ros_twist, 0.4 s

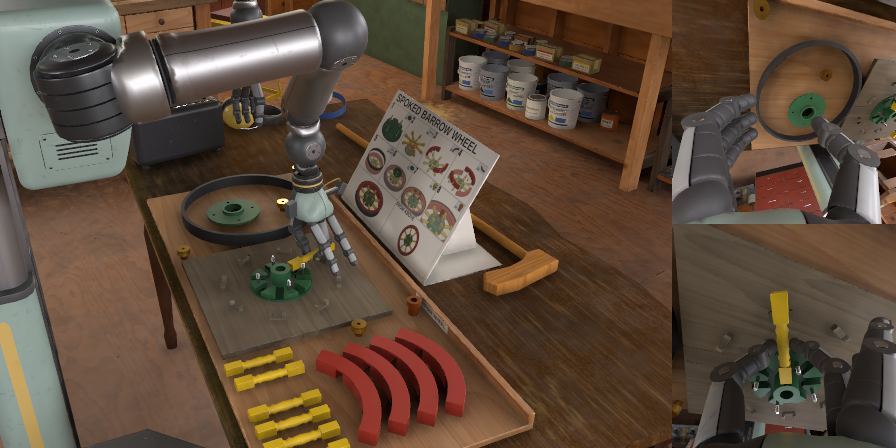R 458 -18 823, 3 -2 -100, 39 -92 3, 12, tips 0 -16 145, 23 95 136, 0 13 147, -23 89 139. L 476 410 958, -7 -23 -97, 6 -97 23, 64, tips 0 42 145, 23 -39 147, 0 -39 147, -23 -39 147. Base. Camera 20 -1168 1587, 34 80 -49, 92 -40 0

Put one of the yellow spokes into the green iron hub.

right_twist: {linear: {x: -0.006, y: 0.001, z: -0.013}, angular: {x: 0.01, y: -0.01, z: 0.01}}
right_gripper: {position: 0.000}
right_thumb: {thumb_x: 0.000, thumb_y: 0.000, thumb_z: 0.000}
right_index: {index_x: 0.000, index_y: 0.000, index_z: 0.000}
right_middle: {middle_x: 0.000, middle_y: 0.000, middle_z: 0.000}
right_ring: {ring_x: 0.000, ring_y: 0.000, ring_z: 0.000}
left_twist: {linear: {x: 0.000, y: 0.000, z: 0.000}, angular: {x: 0.00, y: 0.00, z: 0.00}}
left_gripper: {position: 0.064}
left_thumb: {thumb_x: 0.000, thumb_y: 0.000, thumb_z: 0.000}
left_index: {index_x: 0.000, index_y: 0.000, index_z: 0.000}
left_middle: {middle_x: 0.000, middle_y: 0.000, middle_z: 0.000}
left_ring: {ring_x: 0.000, ring_y: 0.000, ring_z: 0.000}
cmd_vel: {linear: {x: 0.000, y: 0.000}, angular: {z: 0.000}}
